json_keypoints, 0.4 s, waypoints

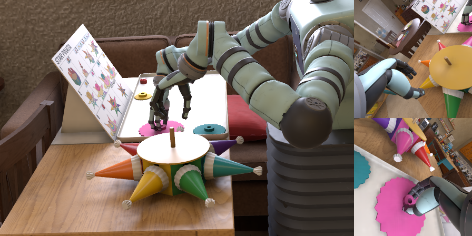R 493 -131 21, 0 0 -100, 43 90 0, 24, tips 13 20 104, 18 56 105, 3 56 106. L 413 281 223, 0 0 -100, -97 25 0, 36, tips 13 -15 105, 18 -64 105, 3 -64 105. Base. Camera 296 1504 716, 8 -92 -38, -100 -6 -7
{"right": {"points": [493.0, -131.2, 141.1, 483.4, -151.1, 21.1, 502.4, -111.6, 21.0], "thumb": [12.7, 19.6, 104.4], "index": [17.8, 56.2, 105.3], "middle": [3.0, 55.8, 105.6]}, "left": {"points": [412.9, 280.9, 343.3, 385.9, 287.5, 223.2, 440.6, 273.6, 223.4], "thumb": [12.8, -14.8, 104.7], "index": [18.1, -63.9, 105.0], "middle": [3.3, -63.8, 105.2]}, "base": [0.0, 0.0, 0.000]}

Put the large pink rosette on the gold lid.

{"right": {"points": [493.8, -125.1, 165.4, 487.6, -138.0, 45.4, 499.7, -112.8, 45.3], "thumb": [13.5, 32.2, 102.1], "index": [17.4, 49.8, 103.4], "middle": [3.6, 51.5, 104.0]}, "left": {"points": [412.9, 280.7, 343.4, 385.9, 287.4, 223.3, 440.6, 273.4, 223.4], "thumb": [12.6, -14.2, 104.6], "middle": [3.6, -63.3, 105.1]}, "base": [0.1, -0.2, 0.000]}
